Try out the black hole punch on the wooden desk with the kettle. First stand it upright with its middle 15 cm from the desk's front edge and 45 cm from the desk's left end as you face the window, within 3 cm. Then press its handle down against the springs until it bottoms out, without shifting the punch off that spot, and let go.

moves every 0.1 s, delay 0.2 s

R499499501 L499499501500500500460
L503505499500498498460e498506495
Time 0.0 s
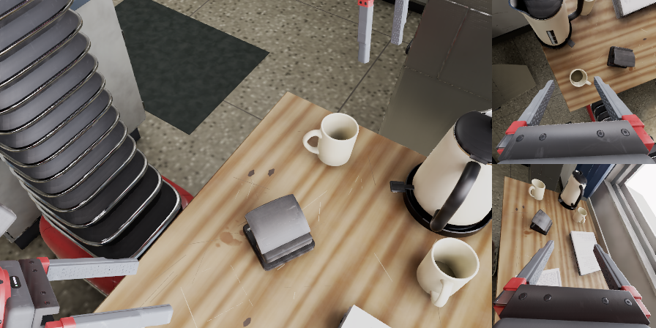C554 R473617288577557529556461427080e396599306 L558629399509596474423490437080e515581444

L508514495500496495460e491521481
L514525490500494491500e480539462
L515533487500492488472e470550446
L514541486501491486500e462553441
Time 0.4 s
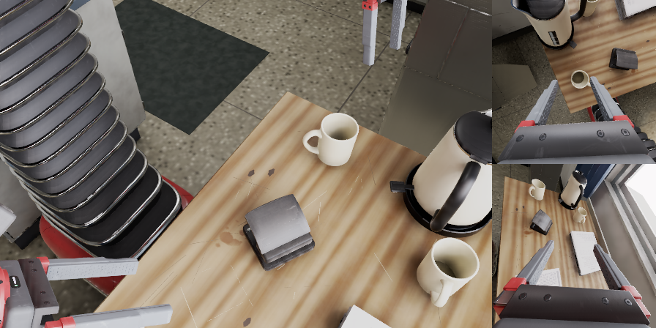C554 R473617289577557529556461427080e396599306 L562634397516595474425495434043e513586439

L511546485502490483500e453555436
L508549484502490480500e445560437
Re500499500 L500549484503491477500e438564440
Re500499499 L492547485504493475500e433567451
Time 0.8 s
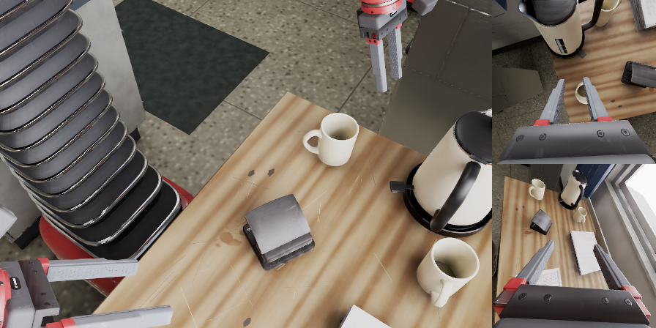C554 R473617288577557529556461427080e396599306 L566647391533591476431505427036e500604420

Re500499499 L484540486504497474500e426562463
L477534486504501474500e423556476
L470527486505504475500
L465523487505507476500
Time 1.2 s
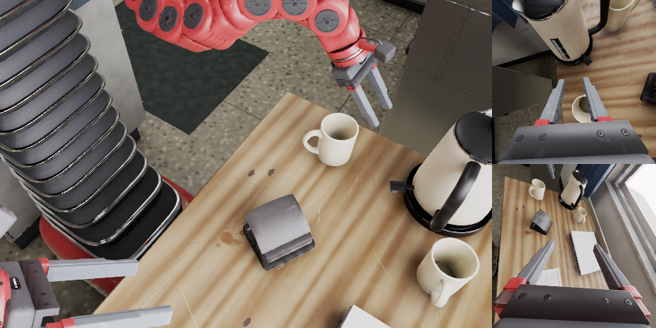C554 R473617288577557529556461427080e396599306 L562661386557580480439525425036e477624406

L463518487505510477500
L461515488506512478500
L461511489506513479500
L462508490506514479500
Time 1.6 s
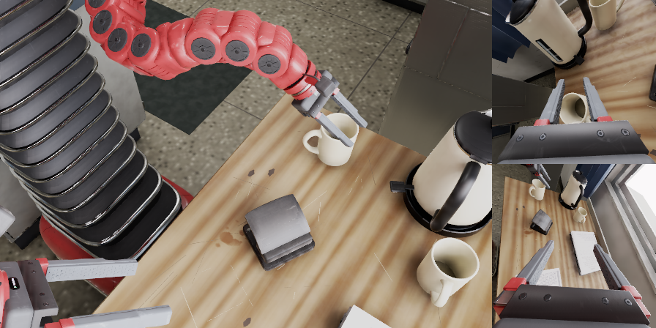C554 R473617288577557529556461427080e396599306 L550669381573564477440544433036e452636405

L462507490506516481500
L464505491506517482500
L465503490506517483500
L466505490507518484500
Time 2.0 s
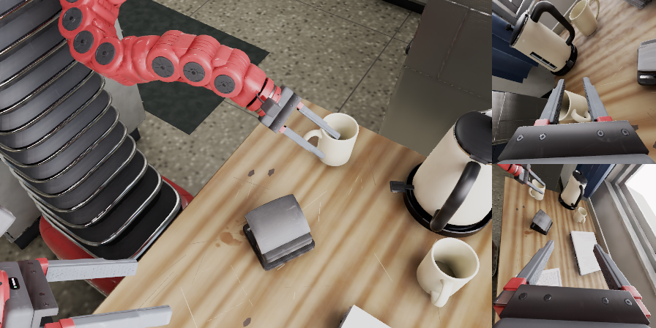C554 R473617288577557529556461427080e396598306 L538671378580550467441561447036e435645412

L468504490507518484500
L469505491507519485500
L471504490507519485500
L472504491507519486500
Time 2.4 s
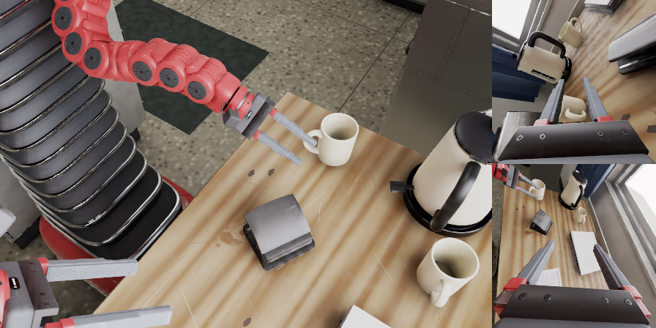C554 R473617288577557529556461427080e396598306 L527673375580539454444575465036e426655425

L474504491507519486500
L476504491507519486500
L477507491508520487500
L479507492508520487500
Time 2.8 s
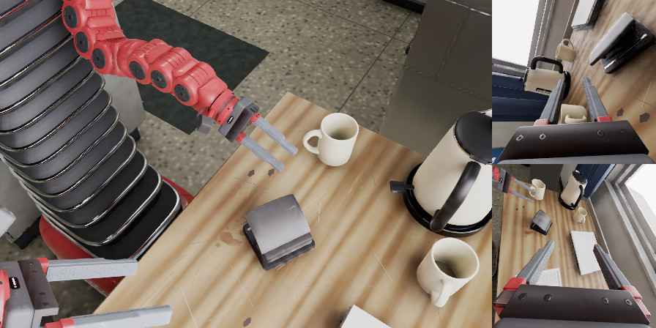C554 R473617288577557529556461427080e396598306 L518675371574530440451586483036e427664441

L481506492508520487500
L482506492507519487500
L483507492508519487500
L485509493508519487500
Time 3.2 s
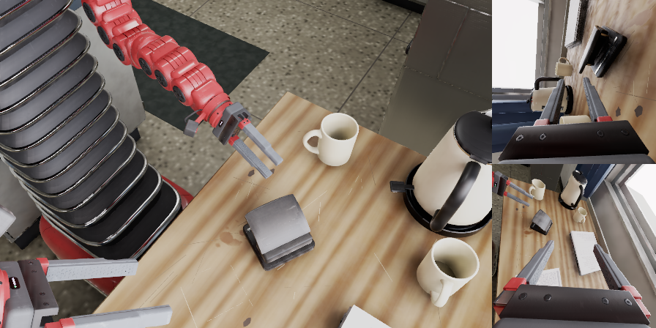C554 R473617288577557529556461427080e396598306 L511678368562526426465594504036e437668457

L487509493508519487500
L489510494507518488500
L491507495506515490500
L494505496505512492500
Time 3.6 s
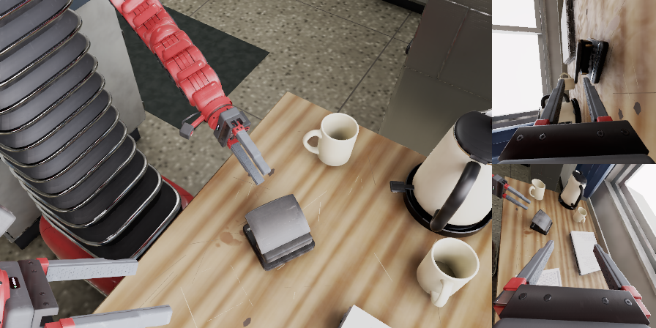C554 R473617288577557529556461427080e396599306 L506681365549525416482597518036e449665467

L496502498503508495500
hold
hold
L500500501
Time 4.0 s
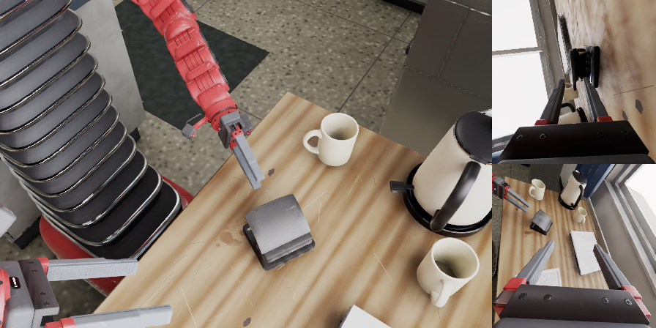C554 R473617288577557529556461427080e396599306 L505682364543525413489597523036e457662470

hold
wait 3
L499498502
hold
hold
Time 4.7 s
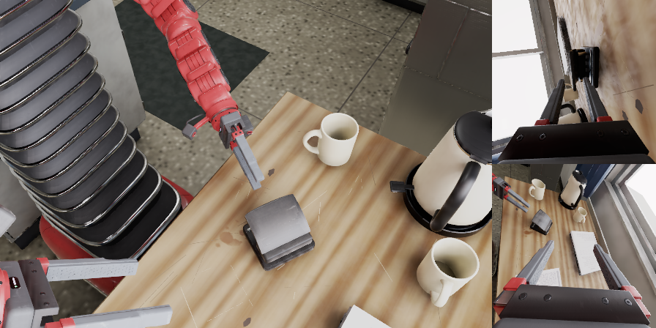C554 R473617288577557529556461427080e396599306 L505683364542525413489597523036e457662470

hold
L504501493
L508504484500499500500
L513506474
L514507468
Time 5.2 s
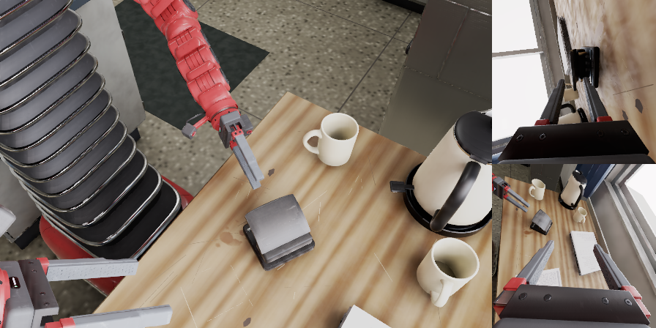C554 R473617288577557529556461427080e396599306 L506683364542525413489597523036e458662468

L513507470
L511506474
L509503479
L508504485
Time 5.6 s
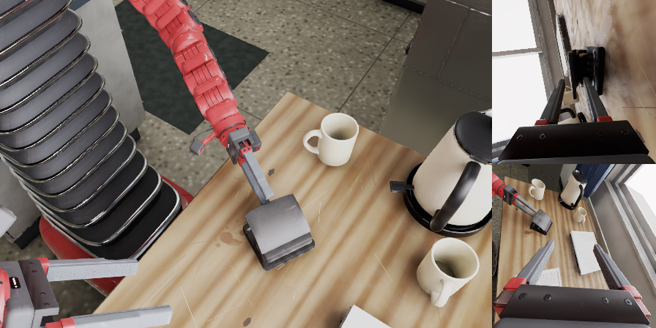C554 R473617288577557529556461427080e396599306 L510686353543525413489597522036e462664458

L505501490
hold
hold
L500499501
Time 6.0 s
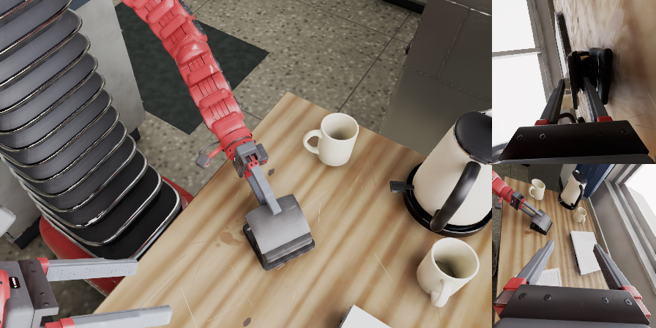C554 R473617288577557529556461427080e396599306 L513687348543525413489597523036e464665453

hold
hold
L500499501500500500464
hold
hold
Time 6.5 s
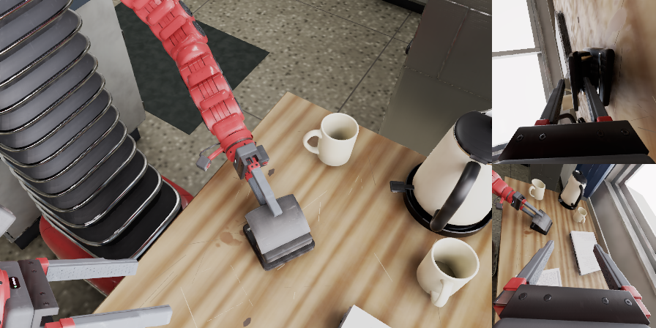C554 R473617288577557529556461427080e396599306 L513687348543525413489597523036e464665453

hold
hold
hold
L497494500
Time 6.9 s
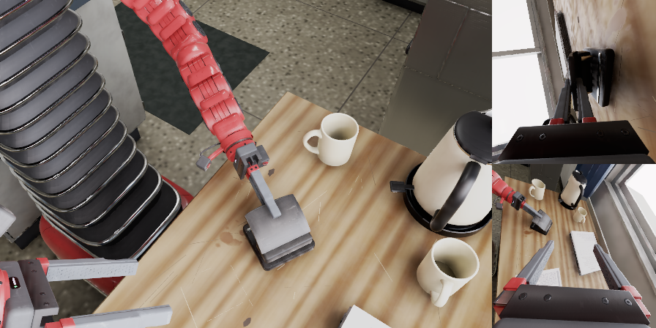C554 R473617288577557529556461427080e396599306 L513687348543525413489597523009e464665453

L494485499500501500500
L482477494500504500500e505490502
L468473488499507500500e504489501
L455479482498510500500
L448490480498512500500
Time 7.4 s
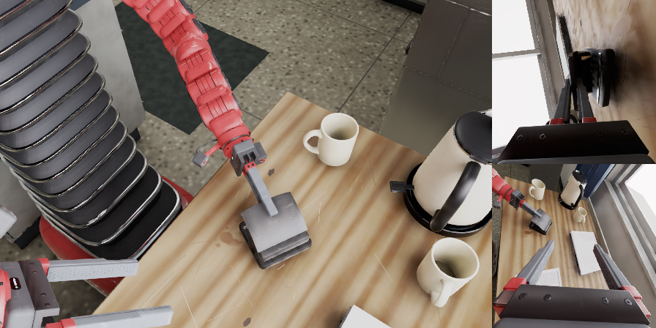C554 R473617288577557529556461427080e396599306 L509682346540527413489596525009e464662454

L453502482498511500500
L464512487499509500500
L479514493500506500500
L489509497
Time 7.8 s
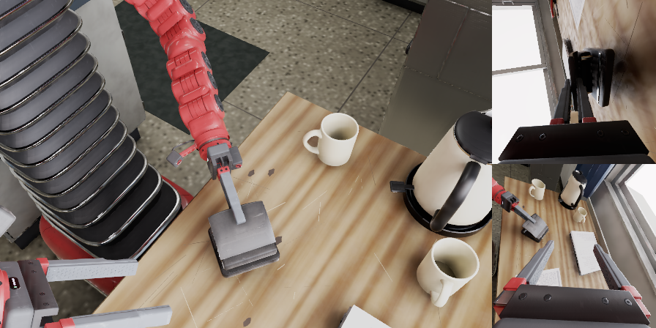C554 R473617288577557529556461427080e396599306 L493682340530526408492597524009e462663452

hold
hold
hold
L500501502
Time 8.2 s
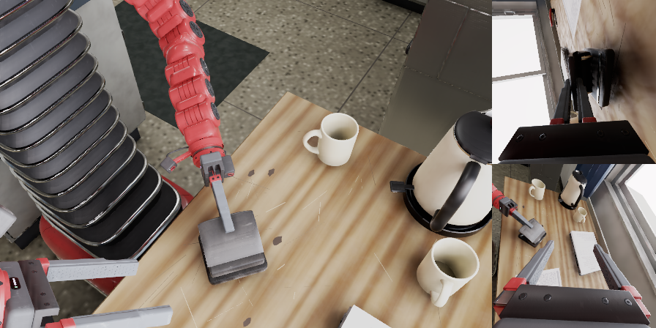C554 R473617288577557529556461427080e396599306 L491684339527527407492596525009e462663451

L500505502
L500508502498500499500
L499509501
L499506502
L499502501500500500500
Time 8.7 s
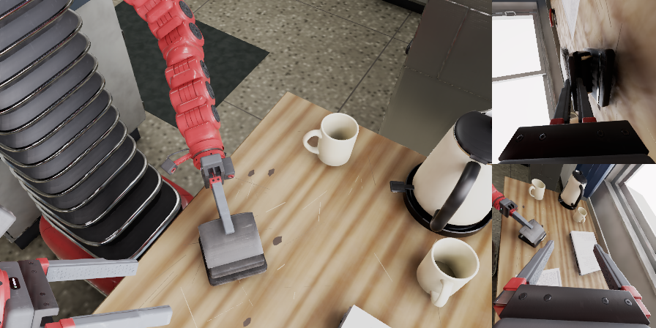C554 R473617288577557529556461427080e396599306 L491687339527525407493597524009e461665451

hold
hold
hold
L499501501502500500519
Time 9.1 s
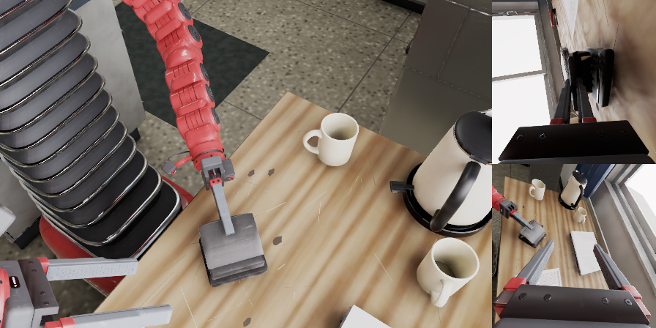C554 R473617288577557529556461427080e396599306 L491687339527524407493597523009e461665451

hold
hold
hold
L499499501500500500500
hold
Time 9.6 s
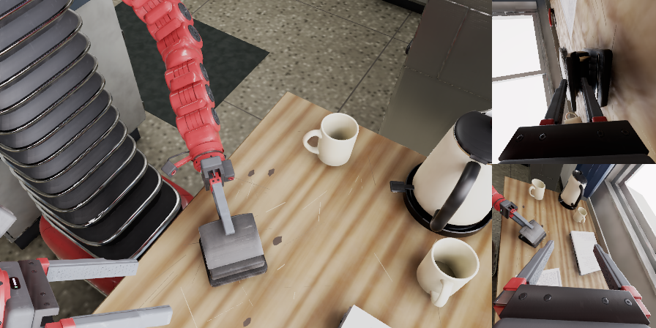C554 R473617288577557529556461427080e396599306 L491688339527526407493597525028e461665451

L498498507
L496494516
L495492523504500501500
L495491524510500503500
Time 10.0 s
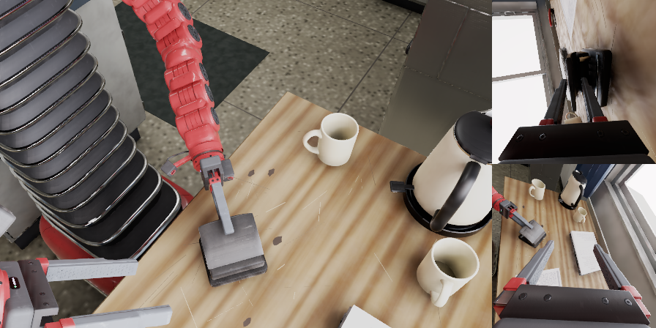C554 R473617288577557529556461427080e396599306 L490687341527526407493597525028e460665453

L495490520516500505500
L495488514519501506500e533456500
L495487510521501507500e535452491
L498487507522501506500e531456481
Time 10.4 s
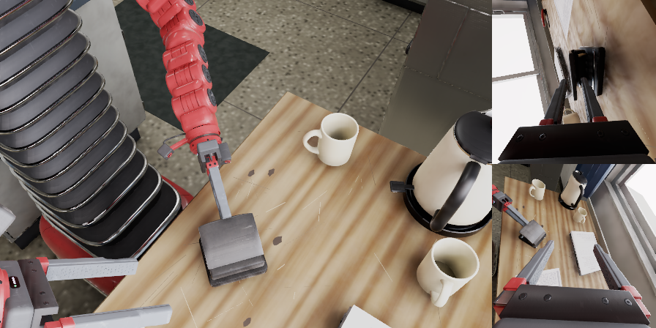C554 R473617288577557529556461427080e396599306 L489684348526542413488591540028e465657457

L499486502522500506500e525464471
L501486497522501506500
L502487491522501506500
L505489486522501506500
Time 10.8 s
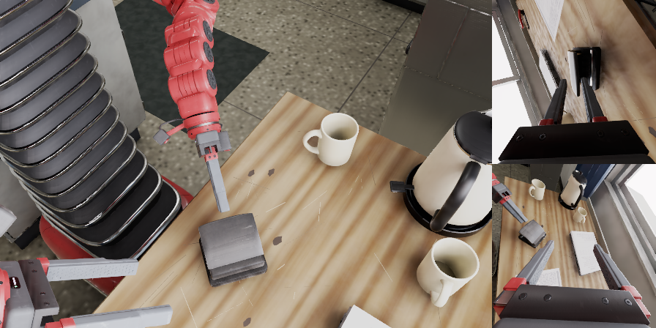C554 R473617288577557529556461427080e396599306 L488680348522561424483579558028e474644450

L505492483519500505500
L504494482515500505500
L501496486511500503500
hold
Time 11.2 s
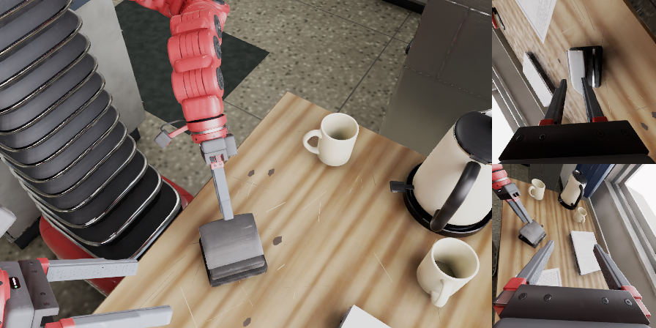C554 R473617288577557529556461427080e396599306 L490677343517577438479564574028e479637433

hold
hold
L500499501
hold
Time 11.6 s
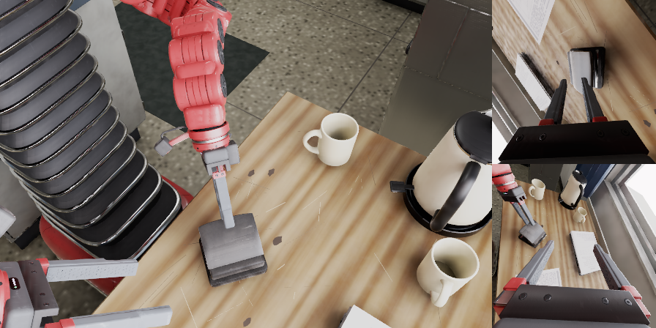C554 R473617288577557529556461427080e396599306 L490677341516581443478559578028e480636428

L500500501500500500472
L500507501499500500500
L500514502
L500518502
L500516503
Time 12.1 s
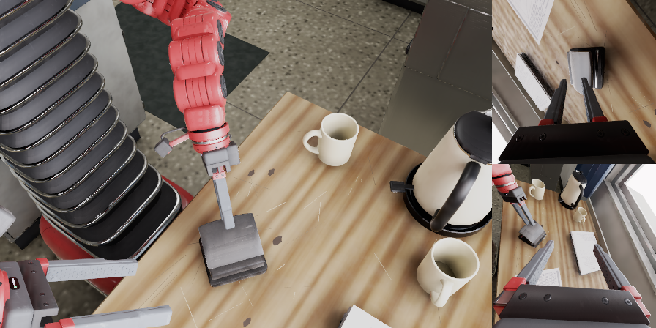C554 R473617288577557529556461427080e396599306 L490680340516580443478559577028e479637428

L499514504499499500500
L499514505
L499514505
L499515505e498505506
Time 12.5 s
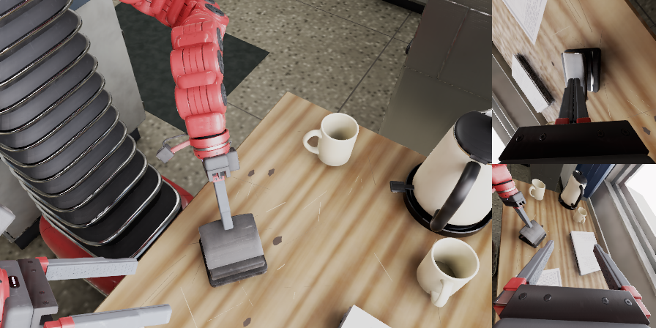C554 R473617288577557529556461427080e396599306 L490684341516580442478560577000e478640430

L499516504
L500516503
L500512501
hold
